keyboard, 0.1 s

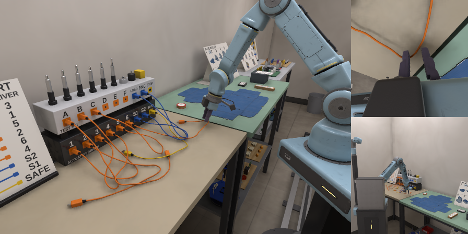R 144 421 917, -26 96 -4, -16 -1 99, 24. Base. Camera 1325, 0 41 91, 100 -1 0

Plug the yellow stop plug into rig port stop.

> d1 r1
